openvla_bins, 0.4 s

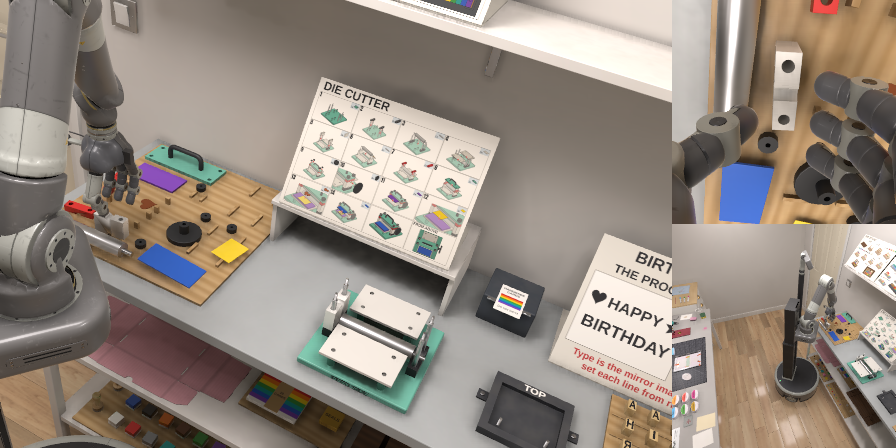R -509 -54 1442, -13 76 63, 29 -58 76, 38, tips 0 -31 176, 30 29 178, 0 30 178, -30 30 178. Camera 1011, 15 -78 -60

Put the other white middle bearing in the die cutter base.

124 128 130 128 130 129 63 128 128 128 128 128 128 128 128 128 128 128 128
